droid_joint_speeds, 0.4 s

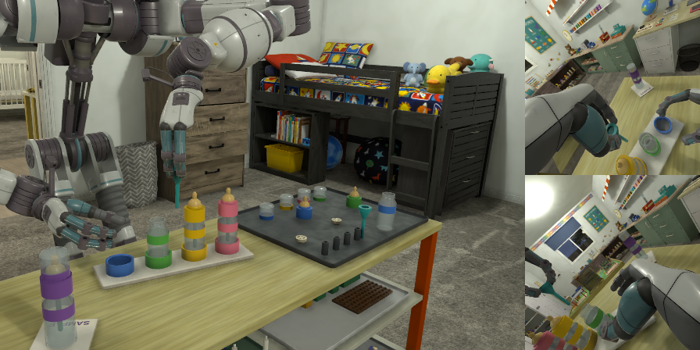R joints 32 67 -69 122 119 52 16, 531 -216 99, 64 73 -24, 75 -66 0, 73, tips 21 11 153, 30 104 154, 6 104 155. L joints 115 27 -109 114 55 -50 61, 627 -112 244, 0 0 -100, -74 67 0, 24, tips 22 -36 153, 30 -79 154, 6 -82 154. Torso joints 500. Base. Camera 1442 -705 509, -66 70 -27, 72 69 4

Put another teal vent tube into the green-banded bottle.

[0.00, -0.01, 0.00, -0.01, 0.00, 0.00, 0.01, 0.39, 0.000, 0.000, 0.000, 0.000, 0.000, 0.000, 0.000, 0.000, 0.000, -0.08, -0.11, 0.02, 0.07, -0.13, -0.09, 0.17, 0.92, 0.000, 0.000, 0.000, 0.000, 0.000, 0.000, 0.000, 0.000, 0.000, 0.003, 0.000, 0.000, 0.000]
